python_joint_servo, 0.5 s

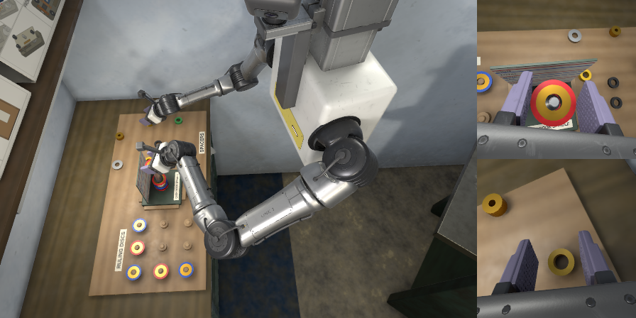R joints 3 28 -7 83 -7 -44 -131, 522 -472 912, 67 -37 -65, -49 -87 0, 50. L joints 54 8 -86 93 10 -63 -115, 524 -129 1073, 67 -37 -64, -49 -87 0, 53. Torso joints 562. Base. Camera 391 515 2068, -15 -49 -86, -95 30 -1
right.servo_j([0.048, 0.488, -0.118, 1.443, -0.128, -0.766, -2.289])
right.gripper.move(0.050)
left.servo_j([0.943, 0.141, -1.501, 1.619, 0.179, -1.107, -2.003])
left.gripper.move(0.053)
torso.move(0.562)
base.move(0.000, 0.000, 0.000)

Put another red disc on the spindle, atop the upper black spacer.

right.servo_j([0.060, 0.467, -0.126, 1.368, -0.163, -0.704, -2.266])
left.servo_j([0.866, 0.119, -1.541, 1.477, 0.081, -0.978, -1.962])
left.gripper.move(0.047)
